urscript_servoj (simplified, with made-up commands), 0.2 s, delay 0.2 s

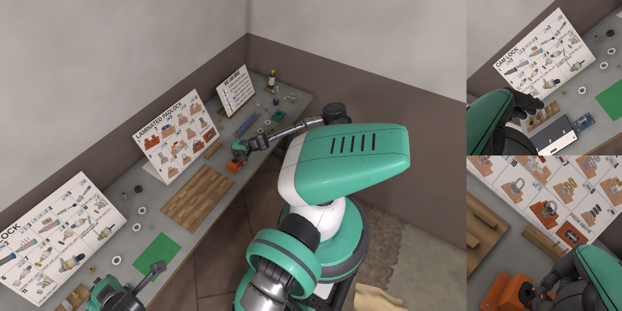R joints 72 72 -86 123 31 -59 69, 487 -244 79, 9 -5 -99, 100 0 9, 0, tips 15 39 123, 17 53 124, 6 44 69, -10 41 61, -21 40 55. L joints -1 67 63 114 81 -111 3, 328 498 381, 0 0 -100, -100 0 0, 96, tips 15 12 123, 21 -106 124, 4 -106 125, -13 -107 122, -28 -104 102. Torso joints 254. Base. Camera 12 469 1127, 37 -52 -77, -82 -57 0
right: servoj([1.2489, 1.2497, -1.5092, 2.1539, 0.5356, -1.0255, 1.2080])
right: rq_move(255)
right: set_thumb([0.015, 0.039, 0.123])
right: set_index([0.017, 0.053, 0.124])
right: set_middle([0.006, 0.044, 0.069])
right: set_ring([-0.010, 0.041, 0.061])
right: set_little([-0.021, 0.040, 0.055])
left: servoj([-0.0232, 1.1662, 1.1052, 1.9870, 1.4116, -1.9341, 0.0517])
left: rq_move(0)
left: set_thumb([0.015, 0.012, 0.123])
left: set_index([0.021, -0.106, 0.124])
left: set_middle([0.004, -0.106, 0.125])
left: set_ring([-0.013, -0.107, 0.122])
left: set_little([-0.028, -0.104, 0.102])
set_torso([0.254])
set_base([0.000, 0.000, 0.0000])

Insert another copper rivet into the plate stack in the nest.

right: servoj([1.2208, 1.2385, -1.5194, 2.1342, 0.4965, -1.0052, 1.2298])
right: set_thumb([0.016, 0.047, 0.120])
right: set_index([0.018, 0.045, 0.122])
right: set_middle([0.006, 0.044, 0.065])
right: set_ring([-0.010, 0.041, 0.057])
right: set_little([-0.022, 0.041, 0.053])
set_base([0.000, 0.000, 0.0001])
